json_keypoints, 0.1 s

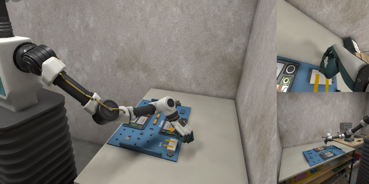R 379 -687 41, 0 0 -100, -7 -100 0, 1, tips 18 35 106, 19 57 108, 7 45 63, -10 43 56, -22 42 51. Base. Camera -434 -900 682, 79 47 -40, 51 -86 0
{"arm": {"points": [379.2, -687.0, 160.7, 379.9, -676.6, 40.7, 378.3, -697.6, 40.7], "thumb": [17.7, 34.6, 106.5], "index": [18.7, 56.6, 108.0], "middle": [6.8, 44.6, 62.6], "ring": [-10.2, 42.6, 55.8], "little": [-22.1, 41.7, 51.1]}, "base": [0.0, 0.0, 0.000]}

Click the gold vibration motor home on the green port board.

{"arm": {"points": [381.4, -683.5, 159.7, 381.8, -673.3, 39.7, 380.6, -693.7, 39.7], "thumb": [18.5, 43.5, 102.3], "index": [20.3, 49.1, 103.5], "middle": [6.8, 44.6, 62.5], "ring": [-10.3, 42.8, 56.2], "little": [-21.7, 41.7, 51.3]}}
